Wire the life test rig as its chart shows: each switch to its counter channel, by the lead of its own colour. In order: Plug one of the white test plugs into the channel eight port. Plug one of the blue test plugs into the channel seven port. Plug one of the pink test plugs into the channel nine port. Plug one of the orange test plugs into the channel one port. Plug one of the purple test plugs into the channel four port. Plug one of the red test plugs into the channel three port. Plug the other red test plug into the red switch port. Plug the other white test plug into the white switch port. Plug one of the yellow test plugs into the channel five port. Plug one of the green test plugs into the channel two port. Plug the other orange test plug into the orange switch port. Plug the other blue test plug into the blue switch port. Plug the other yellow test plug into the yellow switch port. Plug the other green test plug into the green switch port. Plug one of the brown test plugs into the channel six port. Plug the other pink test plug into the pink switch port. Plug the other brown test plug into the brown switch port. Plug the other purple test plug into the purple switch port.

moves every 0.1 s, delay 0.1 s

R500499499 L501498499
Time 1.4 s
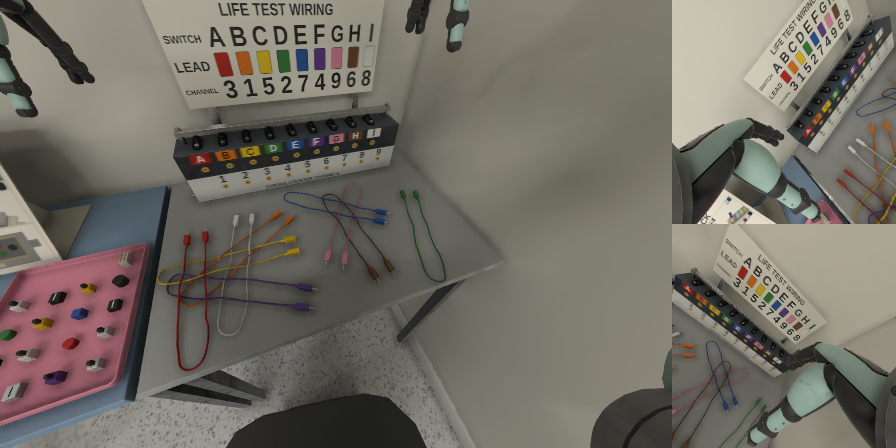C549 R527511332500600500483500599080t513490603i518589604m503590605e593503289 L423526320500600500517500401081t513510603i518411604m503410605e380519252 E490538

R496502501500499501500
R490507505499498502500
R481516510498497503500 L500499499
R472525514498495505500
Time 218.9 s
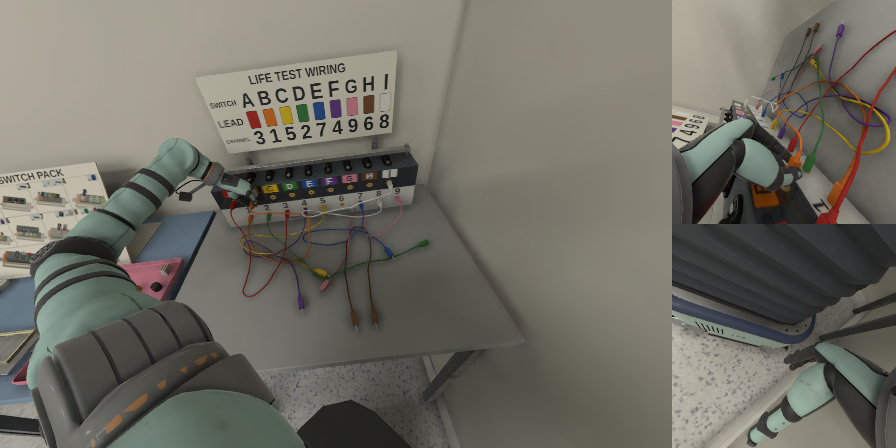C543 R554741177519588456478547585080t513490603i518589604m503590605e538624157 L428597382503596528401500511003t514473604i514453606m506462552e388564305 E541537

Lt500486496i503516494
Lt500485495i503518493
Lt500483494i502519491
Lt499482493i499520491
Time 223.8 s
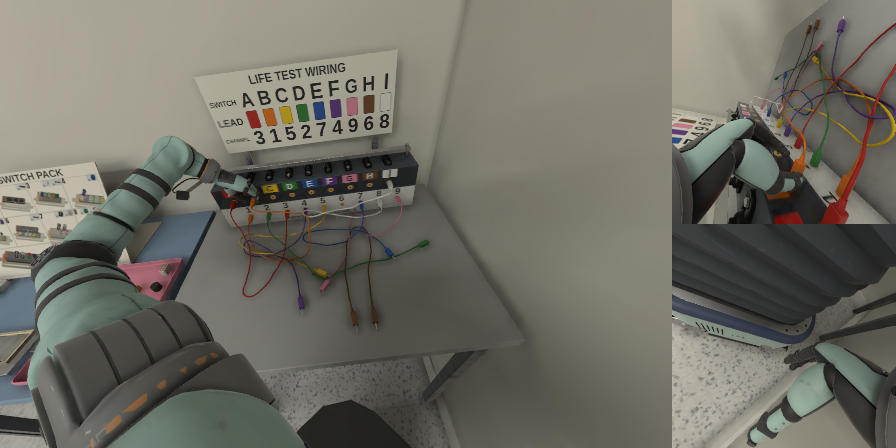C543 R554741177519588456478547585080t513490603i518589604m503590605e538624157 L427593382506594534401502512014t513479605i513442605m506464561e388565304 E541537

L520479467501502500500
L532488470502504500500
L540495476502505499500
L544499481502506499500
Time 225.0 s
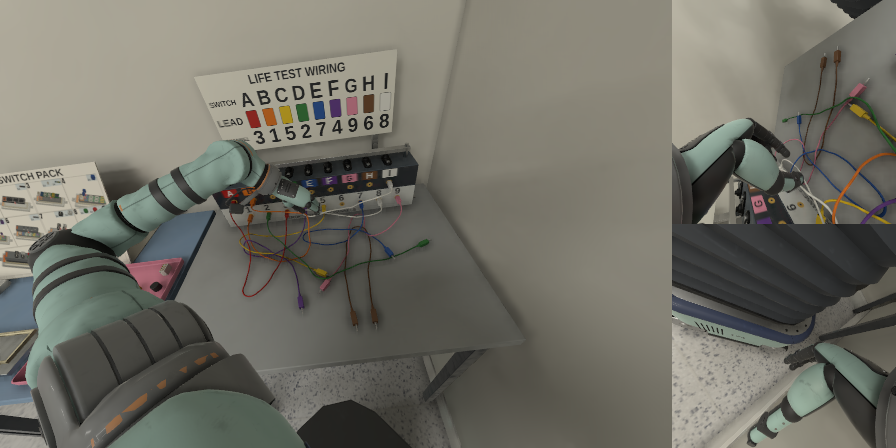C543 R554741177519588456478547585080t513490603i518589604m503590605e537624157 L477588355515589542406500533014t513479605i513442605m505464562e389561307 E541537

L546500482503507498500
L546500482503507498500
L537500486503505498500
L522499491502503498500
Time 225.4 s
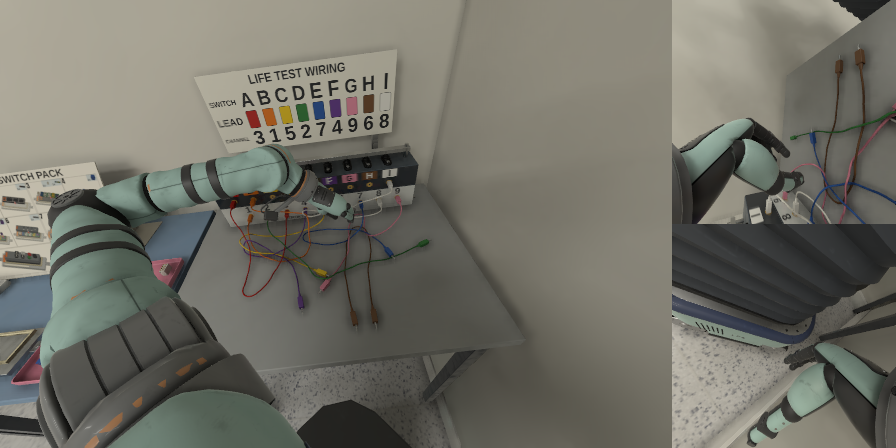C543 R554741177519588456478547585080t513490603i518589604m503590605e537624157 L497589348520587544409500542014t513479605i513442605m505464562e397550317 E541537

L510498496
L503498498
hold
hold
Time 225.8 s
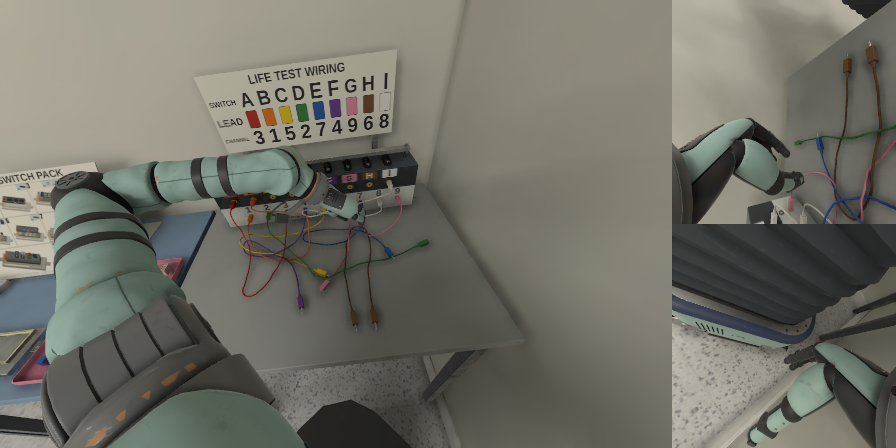C543 R554741177519588456478547585080t513490603i518589604m503590605e537624157 L501589346522587545410501543014t513479605i513442605m505464562e401545320 E541537

hold
L501498500
L502497504502500498500
L505495510504499495500
L509493518506497492500e502505503
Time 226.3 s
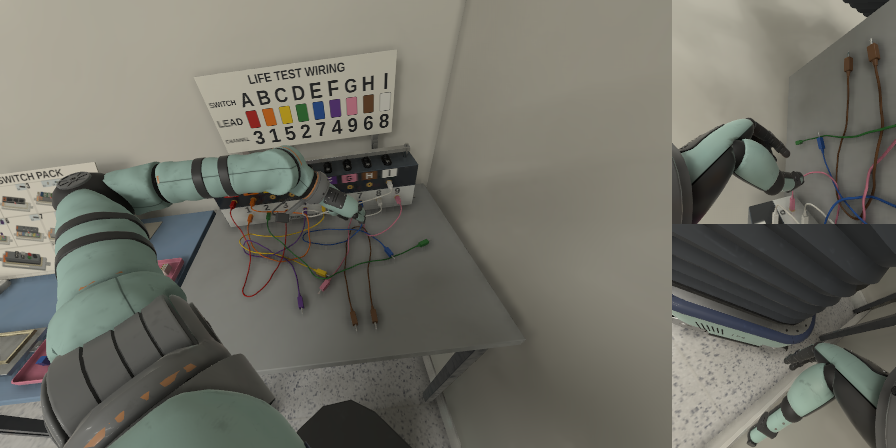C543 R554741177519588456478547585080t513490603i518589604m503590605e537624157 L501589348524586546410501544014t513479605i513442605m505464562e401545320 E541537

L514491526510496488500e505507505
L518488531513497485500e504512506
Re499501500 L521485535516498483500e507517508
L523482537519499480500e510518509
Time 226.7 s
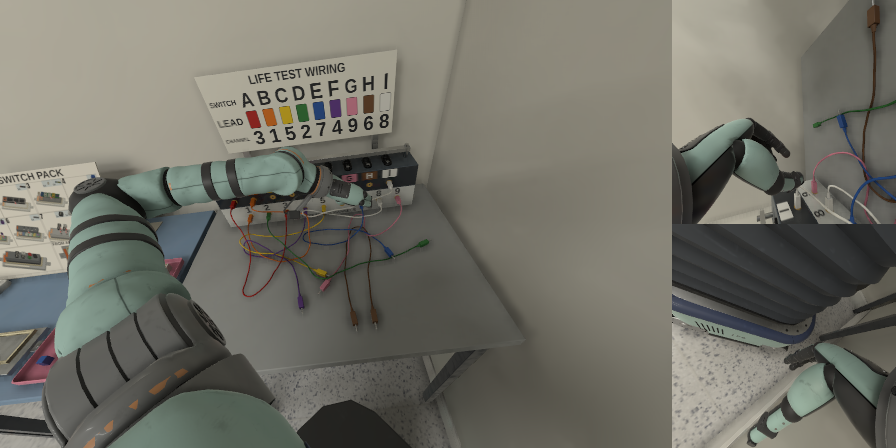C543 R554741177519588456478547585080t513490603i518589604m503590605e537624157 L507585359535574557409511541014t513479605i513442605m505464562e403549322 E541537

L527479534522501479500e515521512
L531477527525505479500e519521514
L537477517528509479500e524520516
L542477504531513479500e530518518
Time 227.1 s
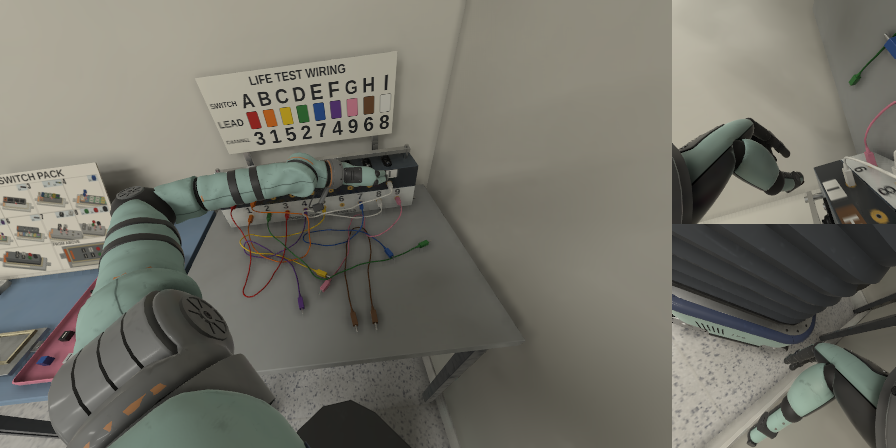C543 R554742177519588456478547585080t513490603i518589604m503590605e538624157 L520577374554540574416524549014t513479605i513442605m505464562e410558328 E541537

L547481486533520481500e535515519
L549486468534526483500e542509520
L548494449534532487500e546504519
L543504435534538492500e550496518
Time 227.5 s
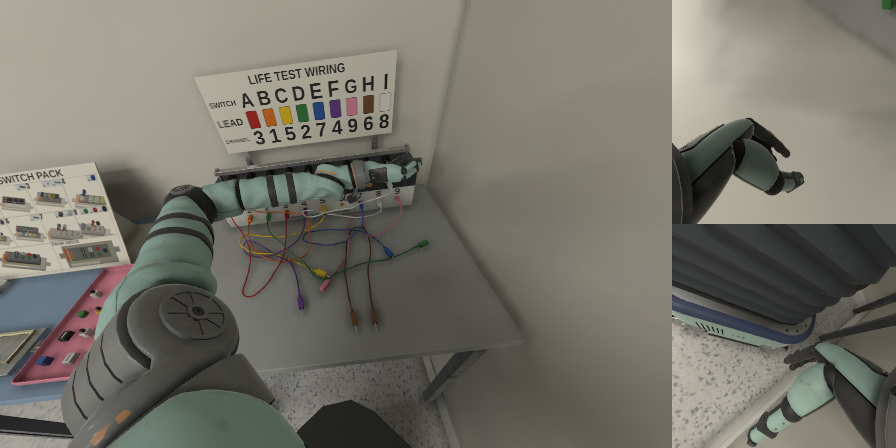C543 R554741177519588456478547585080t513490603i518589604m503590605e537624157 L541567369578487561441515579014t513479605i513443605m505464562e425563336 E541537

L534516427534544497500e553488516
L521528427533547503500e555481513
L505537436532548510500e555474509
L489541452530548518500e553468504
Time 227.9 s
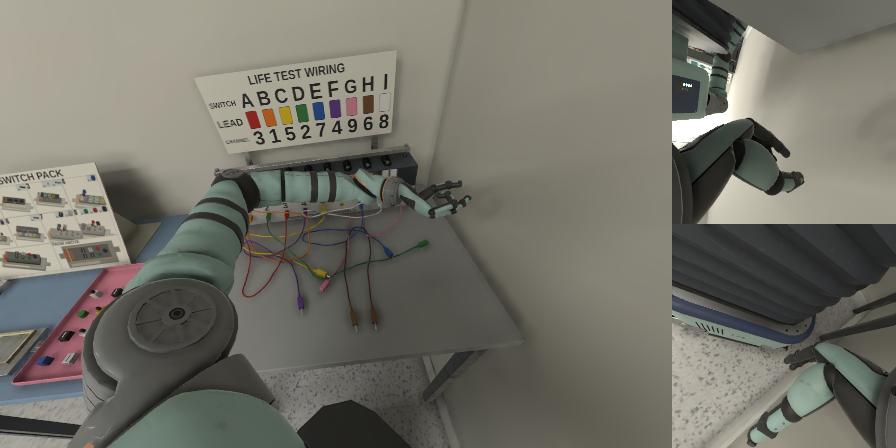C543 R554741177519588456478547585080t513490603i518589604m503590605e537624157 L555574338594466492498472596013t513479605i513443605m505464562e446559342 E541537

L476538472529544525500e552464500
L469530493529538530500e547461495
L465518512529531534500e543461491
L465503525528524535500e539460487
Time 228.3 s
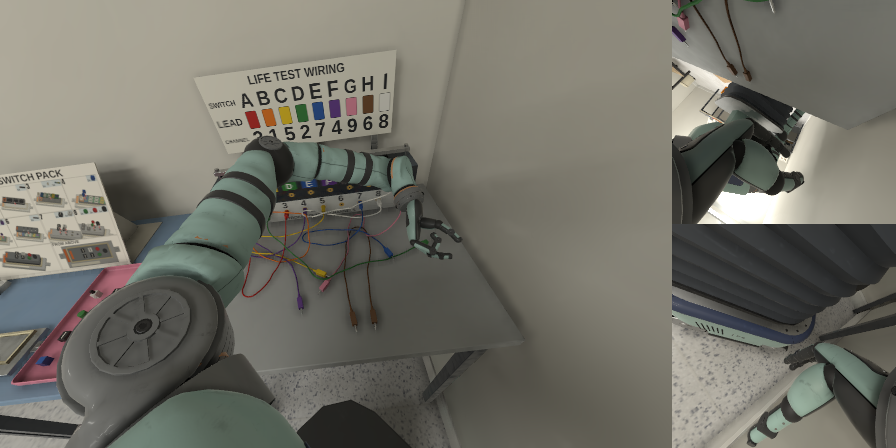C543 R554741177519588456478547585080t513490603i518589604m503590605e537624157 L546592323571512430565449557013t513479605i513443605m505464562e466545343 E541537

L468489532527516534500e534460484
L473478534526508532500
L478470532525503529500
L482468528522500524500
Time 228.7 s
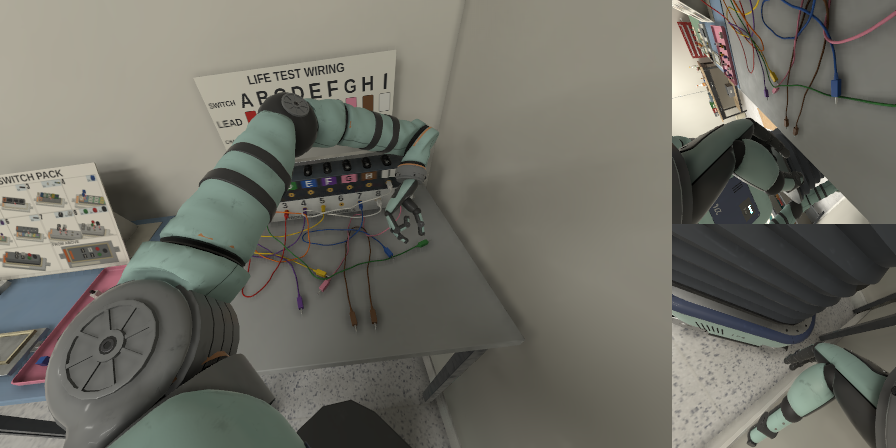C543 R554741177518588456478547585080t513490603i518589604m503590605e537624157 L531591337533566433594475522013t513479605i513443605m505464562e479528337 E541537

L486469522519498519500
L490473516516497514500
L493479511512497509500e505489492
L496487505507498505500e503495496
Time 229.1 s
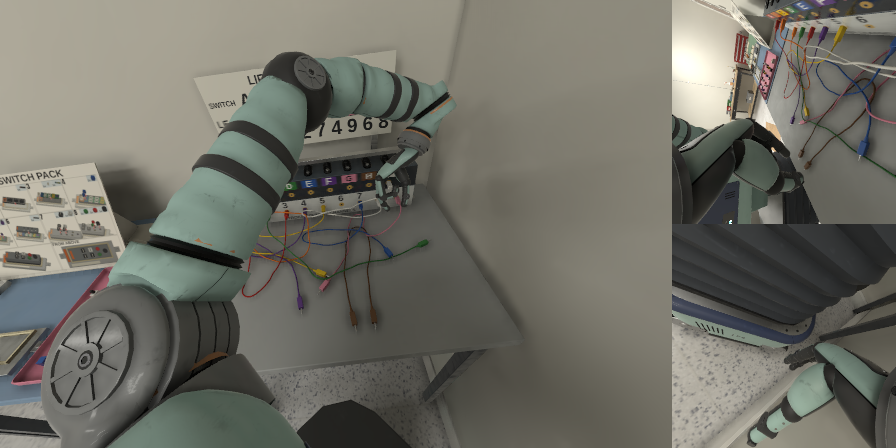C543 R554741177519588456478547585080t513490603i518589604m503590605e537624157 L524579348512589456598497521013t513479605i513443605m505464562e485518330 E541537

L498495501e503498498
L499498500e504501500
Le503502501
hold
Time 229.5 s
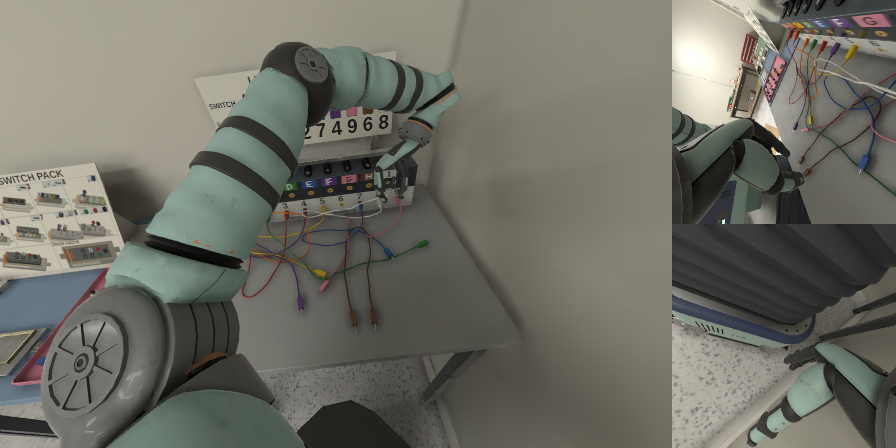C543 R554742177519588456478547585080t513490603i518589604m503590605e537624157 L523577350509592462597500523013t513479605i513443605m505464562e486516329 E541537

L499500499
L498511499
L498521499
L499530500
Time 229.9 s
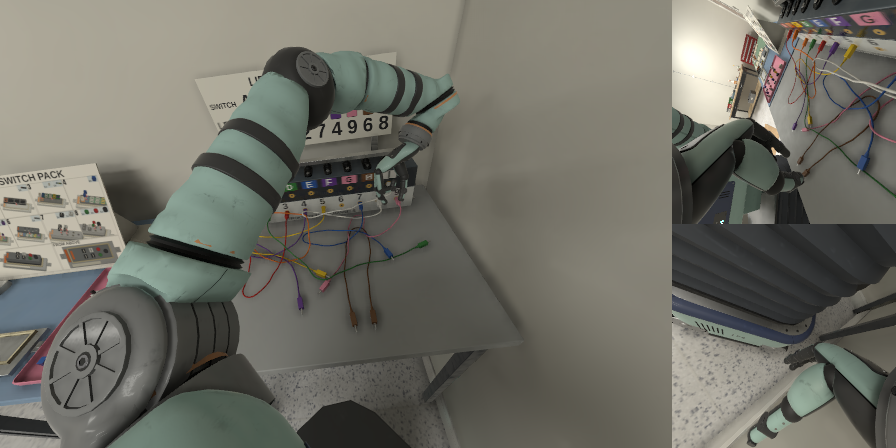C543 R554742177519588456478547585080t513490603i518589604m503590605e537624158 L523579350509592462597500522013t513479605i513443605m505464562e486518330 E541537

L499536501
L498537500
L498537500500500500500
L498537500
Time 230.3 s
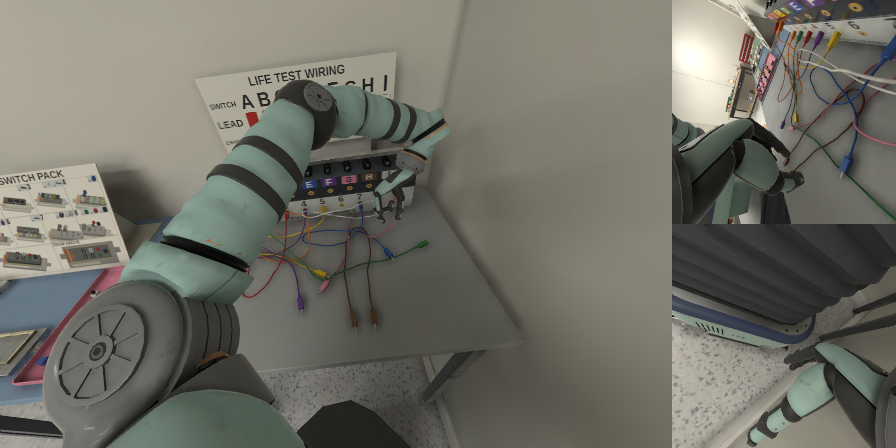C543 R554742177518588456478547585080t513490603i518589604m503590605e537624157 L523595350509592462597500522013t513479605i513443605m505464562e486527334 E541537

L499536500
L499529500
L499520499501500500500
L499512499
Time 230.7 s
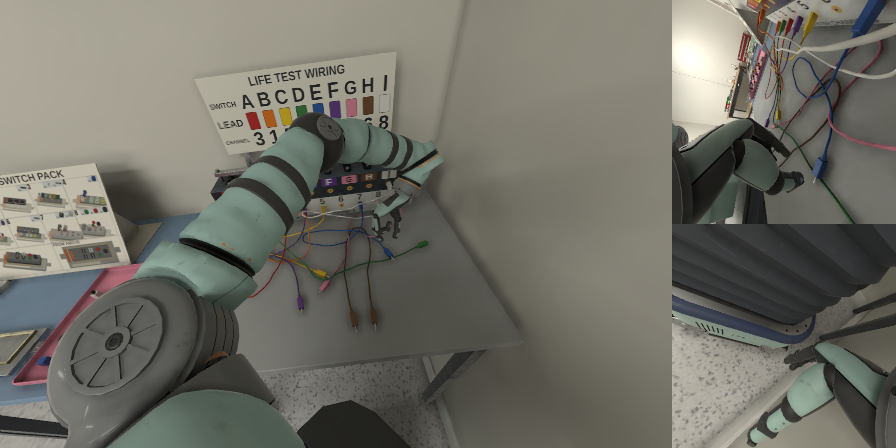C543 R554742177518588456478547585080t513490603i518589604m503590605e537624157 L523610351508592461597501522013t513479605i513443605m505464562e488538336 E541537

L499506499
hold
L500499499
hold
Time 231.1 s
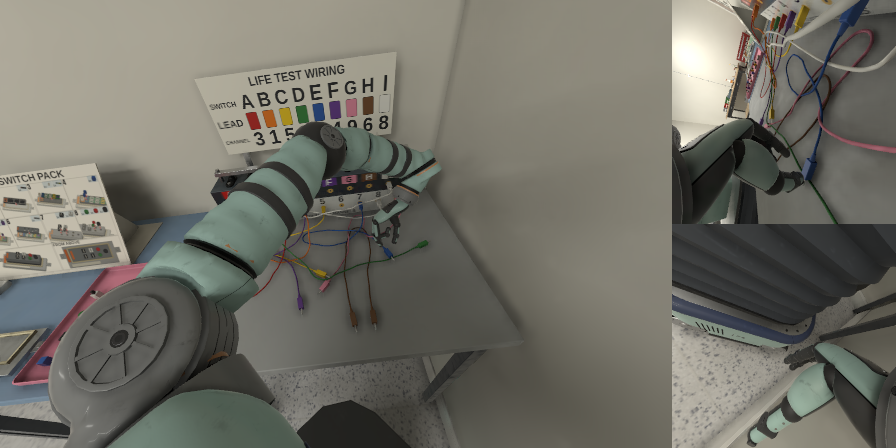C543 R554742177518588456478547585080t513490603i518589604m503590605e537624157 L523614351508592462597501522013t513479605i513443605m505464562e488540336 E541537

L499499499
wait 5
L498499499
hold
hold
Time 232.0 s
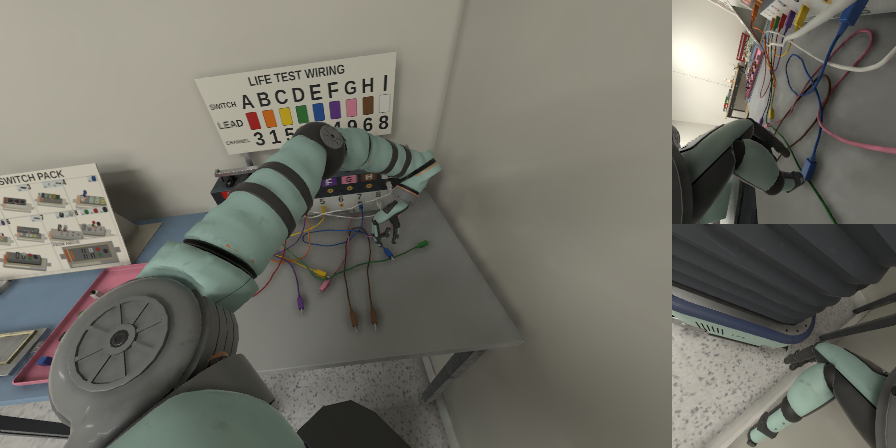C543 R554742177518588456478547585080t513490603i518589604m503590605e537624157 L522615351508592462597501522013t513479605i513443605m505464562e488540336 E541537

hold
L500506497
L501514496500500499500
L501515497
L500511499
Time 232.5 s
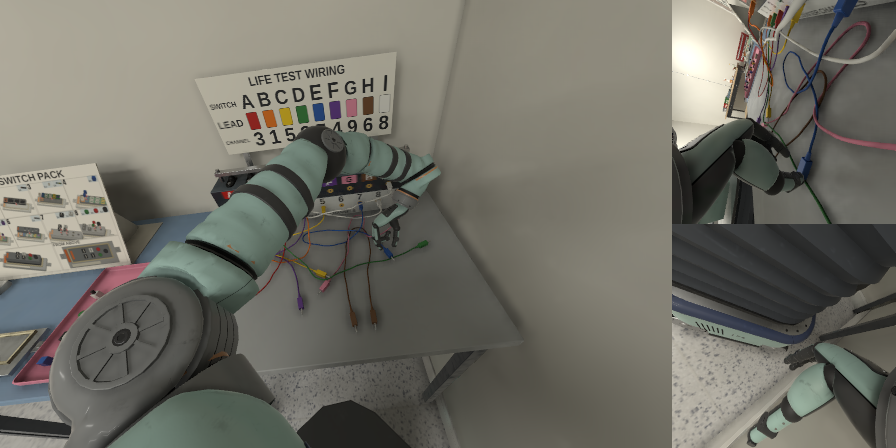C543 R554742177518588456478547585080t513490603i518589604m503590605e537624157 L523618350509592462598500522013t513479605i513443605m505464562e488543336 E541537

L499506499
L499503499
hold
hold
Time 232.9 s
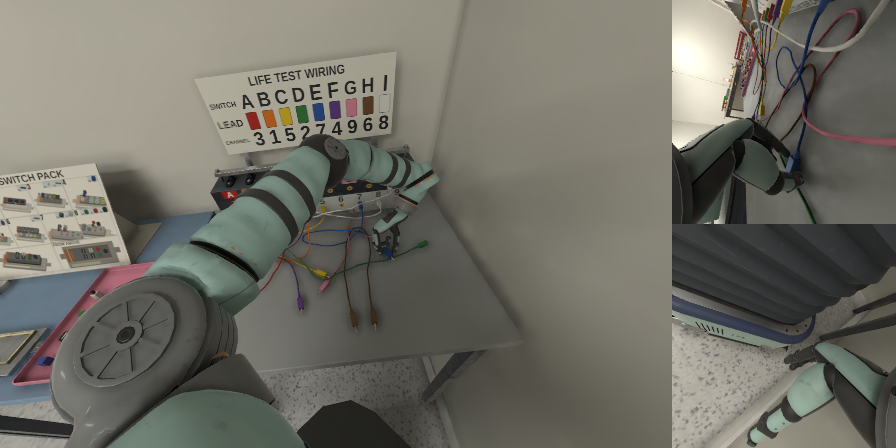C543 R554742177518588456478547585080t513490603i518589604m503590605e537624157 L523622350509592462597500522013t513479605i513443605m505464562e489545336 E541537

Lt500497500i500501500
Lt500495500i500504500
Lt500495500
Lt500495500i500504500
Lt500495500i500504500
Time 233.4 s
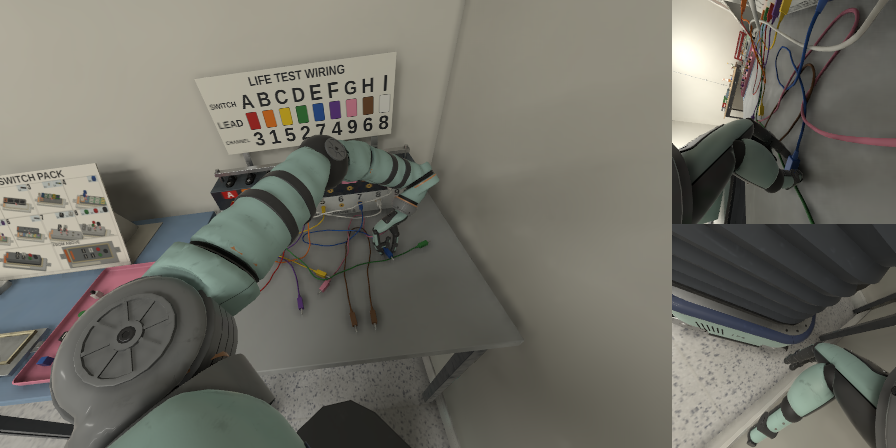C543 R554742177518588456478547585080t513490603i518589604m503590605e537624157 L523622350509592462597500522008t513475605i513445605m505464562e489546336 E541537

Lt500495500i500504500
Lt500495500i500504500
Lt500499500i500501500
Lt501496498i501504498
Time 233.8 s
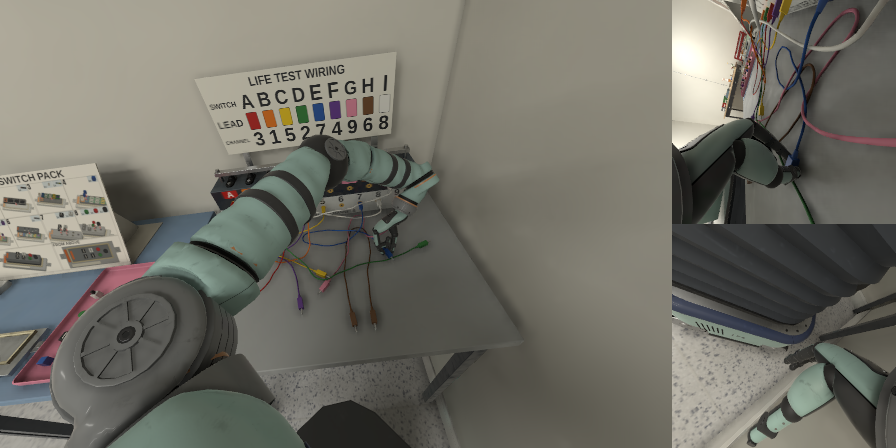C543 R554742177518588456478547585080t513490603i518589604m503590605e537624157 L523622350509592462597500522002t513471605i513448605m505464562e489546336 E541537

Lt501492497i501508497m500500498
Lt501489496i501510497m501500497
hold
Lm500500497
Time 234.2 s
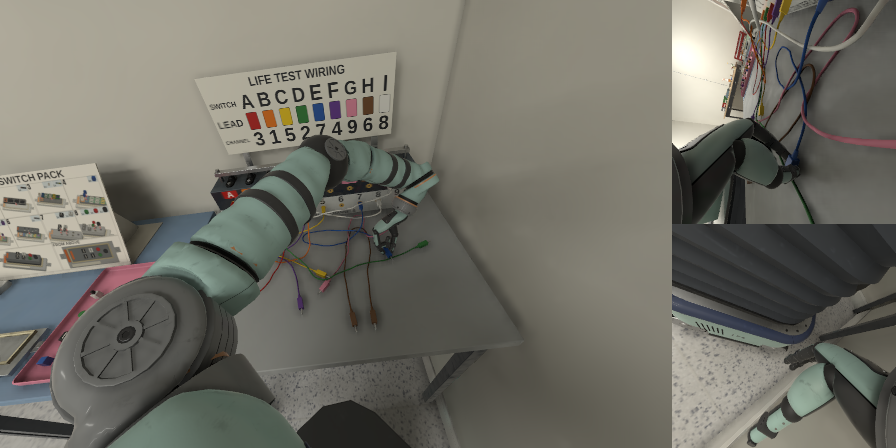C543 R554742177518588456478547585080t513490603i518589604m503590605e537624157 L523622350509592462597500522001t513470604i513450605m505464560e489546336 E541537

Lm500500497
hold
L499497499t501488496i502511496m500500497
L499493499t502483493i503516493
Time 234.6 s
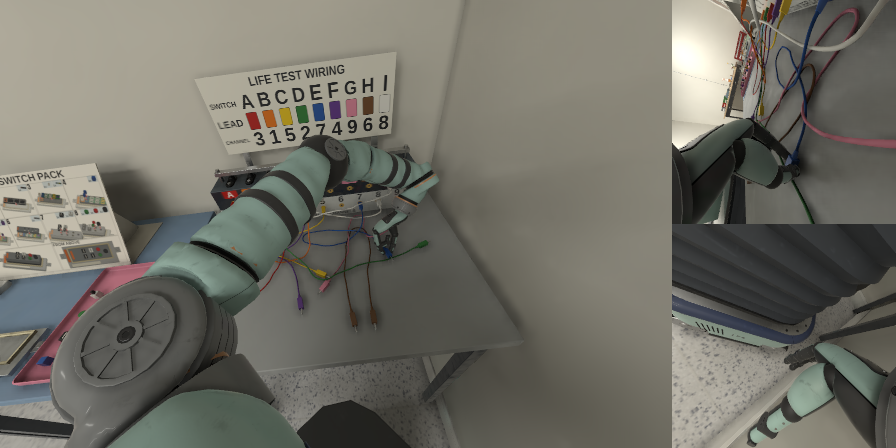C543 R554742177518588456478547585080t513490603i518589604m503590605e537624157 L523622350509592462597500522000t513470604i513450605m505464557e489546336 E541537

L499486499i503517493m500500497
L498478500500498500500t502482493
L495472501500494500500m500499498
L492474502500489500500
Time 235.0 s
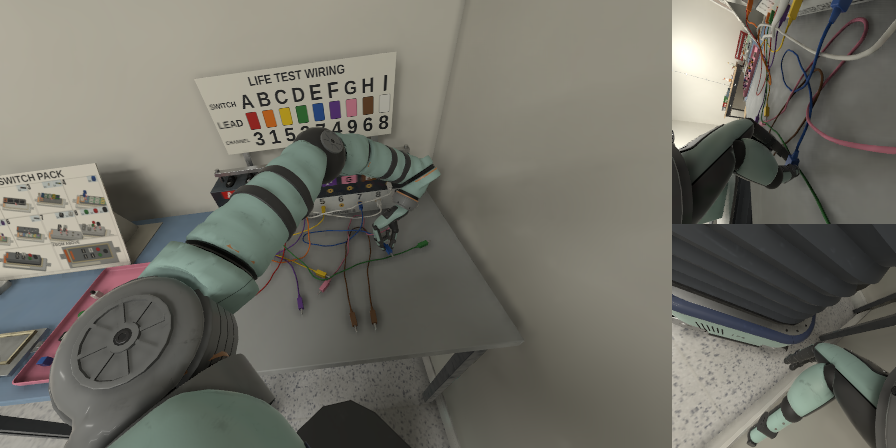C543 R554742177518588456478547585080t513490603i518589604m503590605e537624157 L523617350509592462597500523000t512469604i513450605m506464554e487542336 E541537

L488479504499485500500
L487483505499483500500
L487485505500482500500
L487488504500482500500
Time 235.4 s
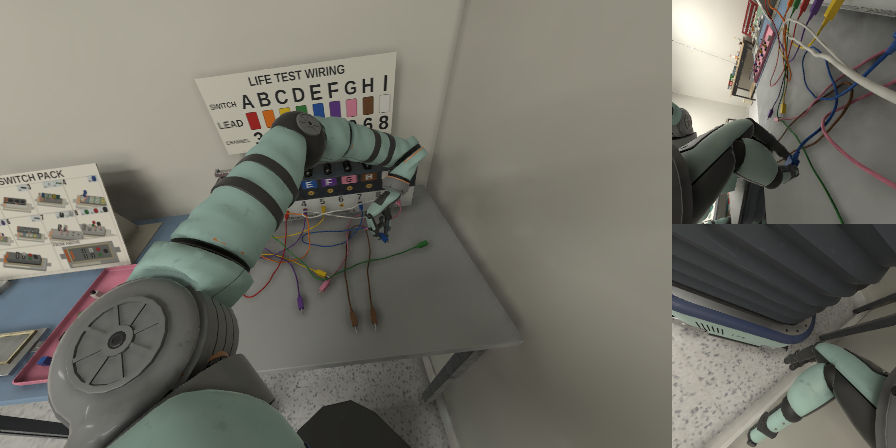C543 R554742177519588456478547585080t513490603i518589604m503590605e537624157 L519607352517592465590500543000t512469604i513450605m506463553e479536339 E541537

L487490504499483500500
L488491505499483500500
L488493505500482500500
L488494504500482500500t505482493
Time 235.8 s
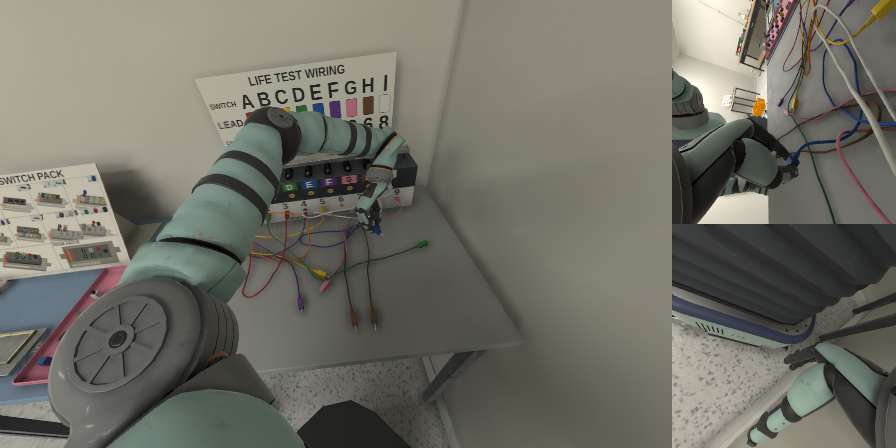C543 R554742177519588456478547585080t513490603i518589604m503590605e537624157 L514603354526592470575500566000t511469604i513450605m506463553e469535341 E541537

L487494504500482500500
L487495504500483500500
L488495504499483500500
L488495504499482499500
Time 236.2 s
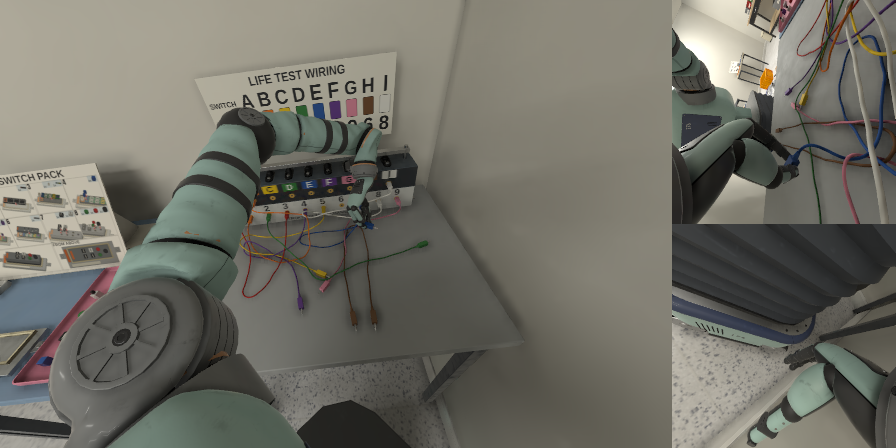C543 R554742177519588456478547585080t513490603i518589604m503590605e537624157 L509602357533592479555500584000t512469604i513450605m506463553e458534342 E541537

L488496504500482500500
L488496503500483500500
L488496503500483500500
L488497504500482500500
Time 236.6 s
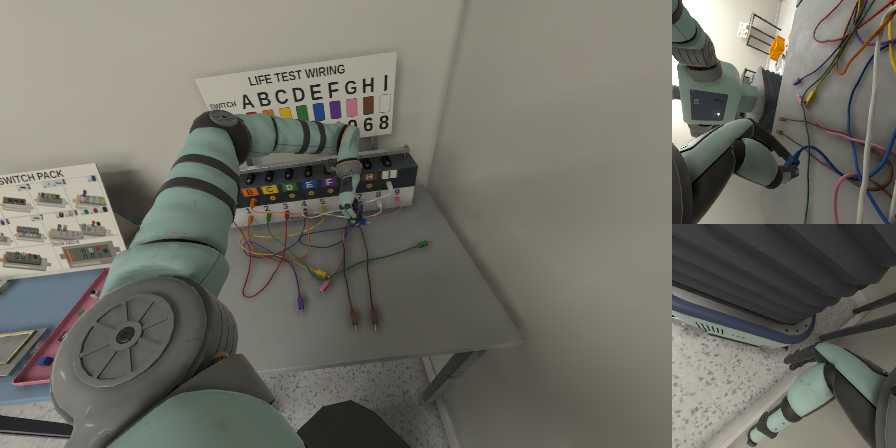C543 R554742177519588456478547585080t513490603i518589604m503590605e538624157 L504600360538592488531500595000t512469604i513450605m506463553e447534341 E541537

L489497504500482499500
L489496504500483499500
L488496504500483500500
L488496504500482500500
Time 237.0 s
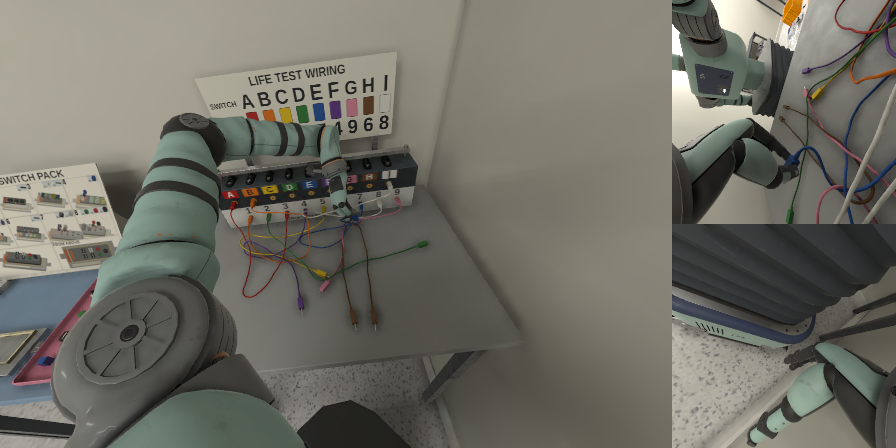C543 R554742177519588456478547585080t513490603i518589604m503590605e538624157 L499600362540592498504500600000t512469604i513450605m506463553e437534339 E541537

L489496503500482500500
L489496503500483500500
L489496504500483500500
L489496504500483500500
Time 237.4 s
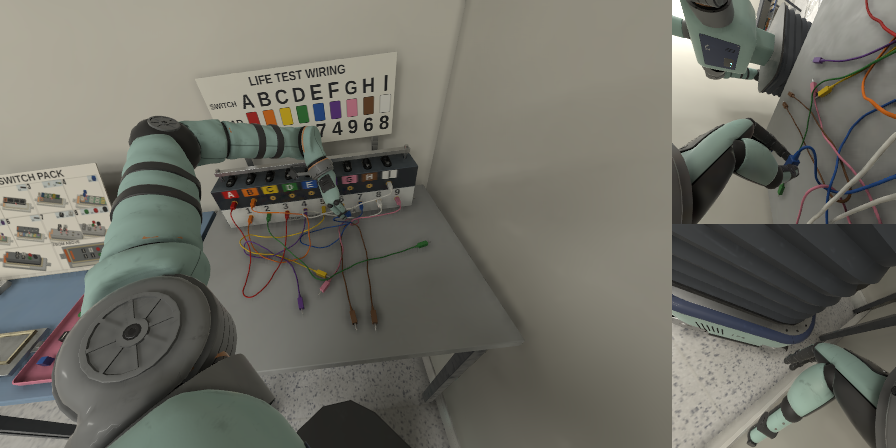C543 R554742177519588456478547585080t513490603i518589604m503590605e538624157 L494599365539592509477500597000t512469604i513450605m506463553e428533336 E541537

L489496504500482500500
L489496503500482499500
L489496503500483499500
L489496504501483500500
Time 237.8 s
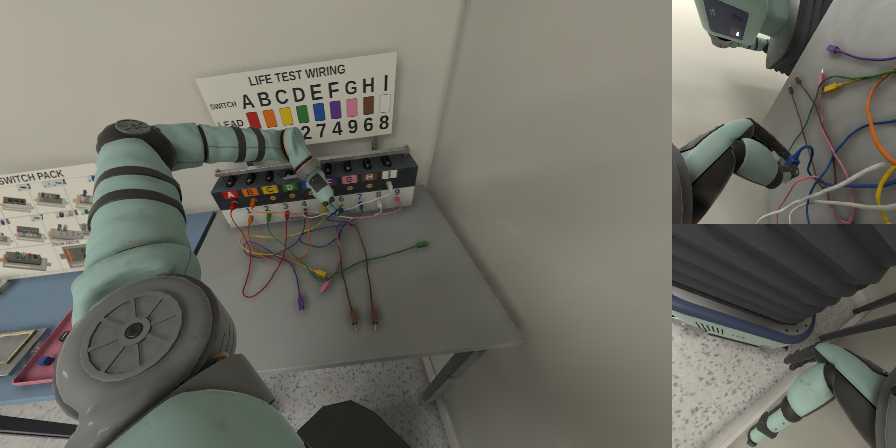C543 R554742177519588456478547585080t513490603i518589604m503590605e538624157 L490598367535592519452500587000t512469604i513450605m506463553e419532331 E541537

L489496504501483500500
L490496504500483500500
L490496504500482500500
L490496504500482500500
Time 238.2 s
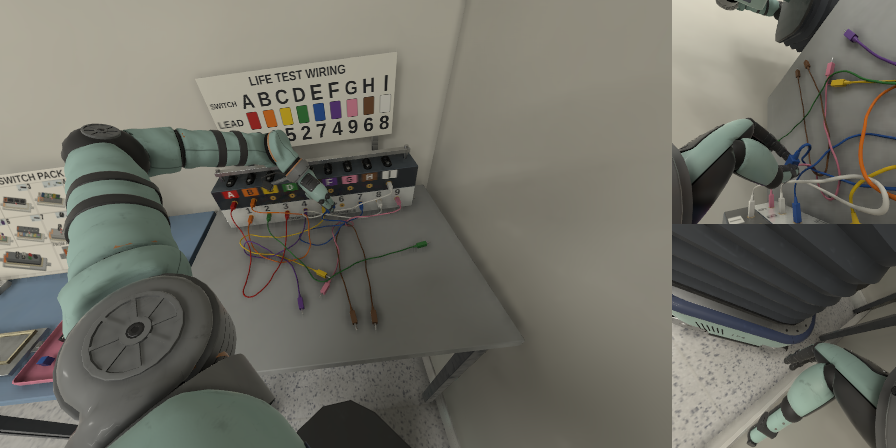C543 R554742177519588456478547585080t513490603i518589604m503590605e538624157 L485597370529591528430500572000t513469604i513450605m506463553e412531326 E541537

L489495504500483500500
L489495504500483500500
L490495504501483500500
L490495504501482500500
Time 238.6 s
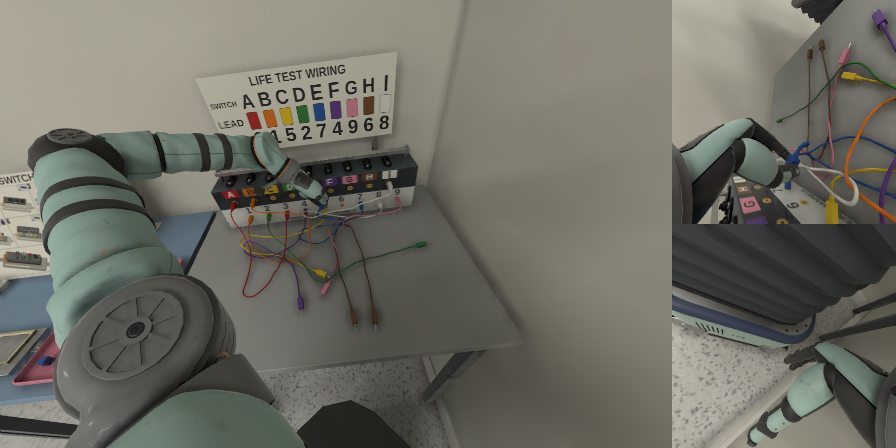C543 R554742177519588456478547585080t513490603i518589604m503590605e538624157 L480596373520592535414500551000t513469604i513450605m506463553e407530321 E541537

L490495504500482500500
L490495505500483500500
L490496506500483500500e491503491
L491499507500486500500
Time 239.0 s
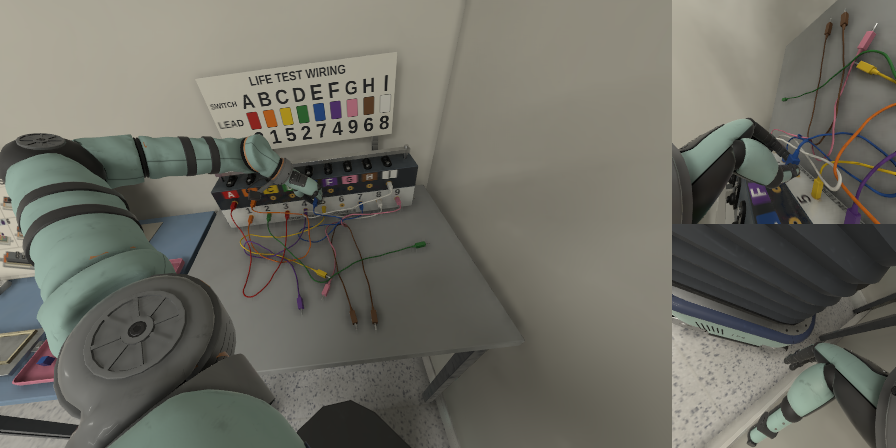C543 R554742177519588456478547585080t513490603i518589604m503590605e538624158 L475595376510591539403500526000t513469604i513450605m506463553e403529317 E541537

L493502508501489500500
L495505509501493500500
L498506508500497500500
L499504505
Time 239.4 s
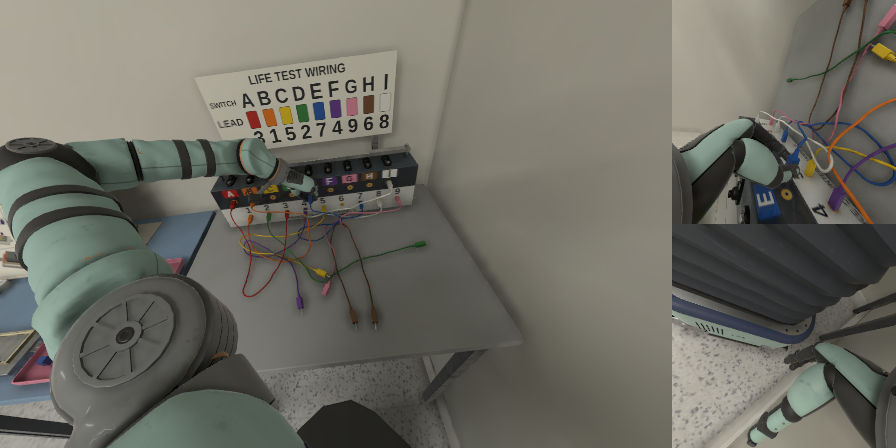C543 R554741177519588456478547585080t513490603i518589604m503590605e537624157 L472596380504591541400500509000t514469604i513450605m506463553e401530316 E541537

L499501502
L500500500
hold
hold
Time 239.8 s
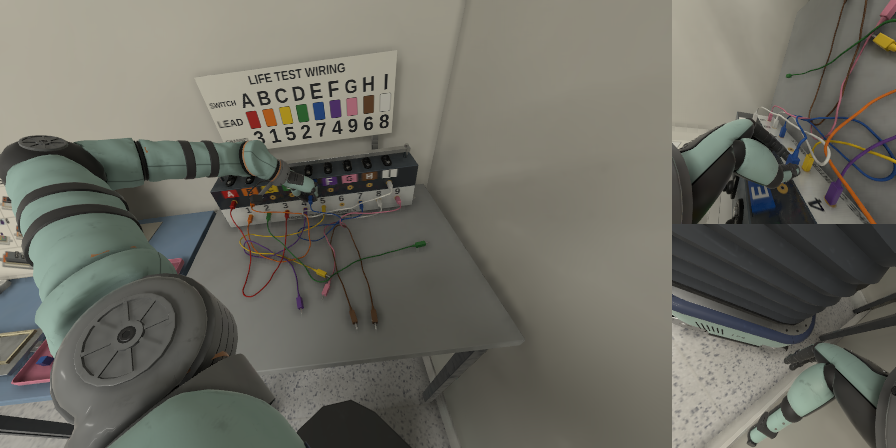C543 R554741177519588456478547585080t513490603i518589604m503590605e537624157 L471598382503591541400500508000t514469604i513450605m506463553e403530317 E541537

hold
hold
hold
L501497498
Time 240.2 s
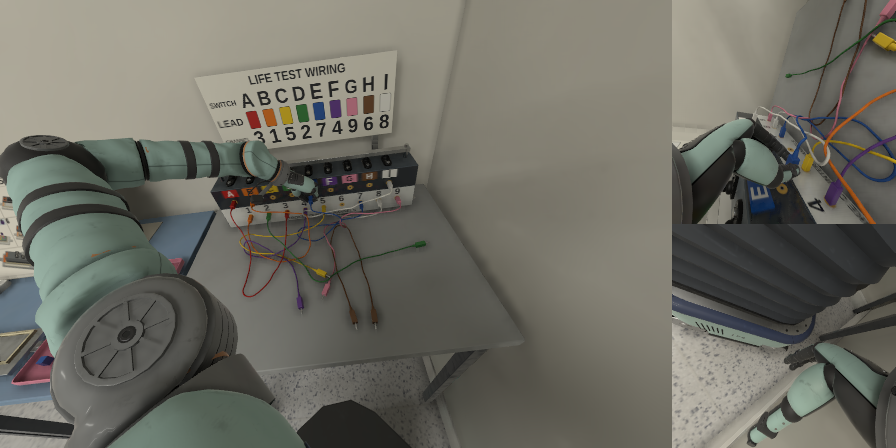C543 R554741177519588456478547585080t513490603i518589604m503590605e537624157 L471598382503591541400500508000t514469604i513450605m506463553e403530317 E541537

hold
hold
hold
L500498503499499500500
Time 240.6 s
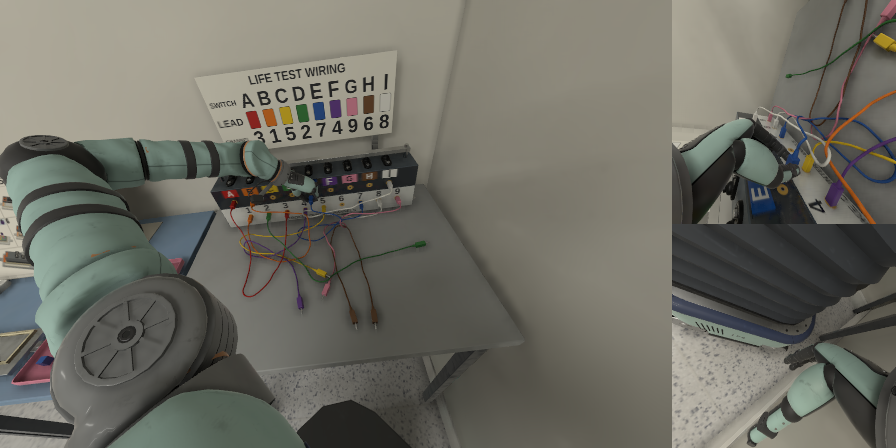C543 R554741177519588456478547585080t513490603i518589604m503590605e537624157 L472598381503591541400500508000t514469604i513450605m506463553e403530317 E541537

L500498506
L500498506
L500498504500500500500
L500498503
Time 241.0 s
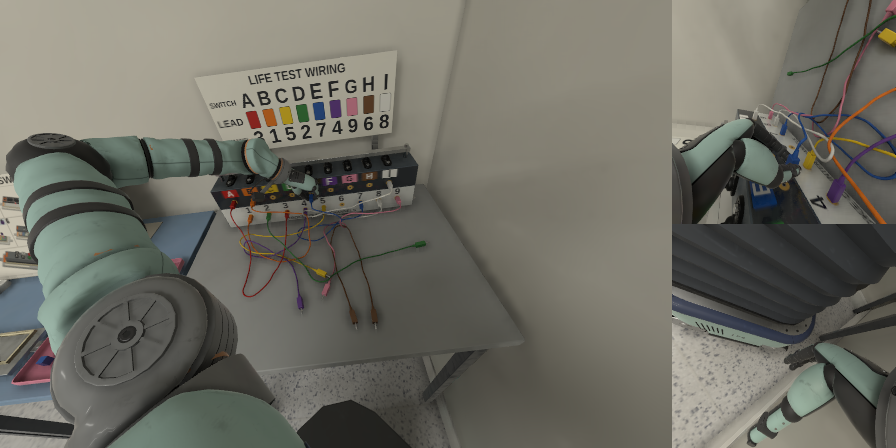C543 R554741177519588456478547585080t513490603i518589604m503590605e537624157 L472598384503592539400500507000t514469604i513450605m506463553e404530318 E541537

L500498502
hold
hold
Lt501483493i503517493
